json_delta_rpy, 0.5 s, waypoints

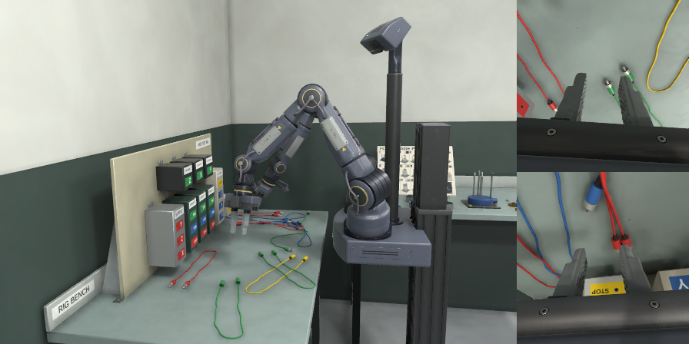R 539 -315 87, 47 -4 -88, 8 100 0, 34. L 489 233 140, 9 24 -97, -93 36 0, 34. Base. Camera 142 1599 574, 19 -97 -16, -98 -19 -2

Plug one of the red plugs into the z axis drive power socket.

{"right": {"position": {"x": 41.2, "y": 26.8, "z": -19.3}, "rotation": {"roll": 0.3, "pitch": -1.8, "yaw": 15.1}}, "left": {"position": {"x": -1.1, "y": 106.8, "z": 19.7}, "rotation": {"roll": -2.4, "pitch": 0.7, "yaw": -38.3}}, "base": {"forward": -0.1, "left": -0.3, "turn_left": 0.0}}
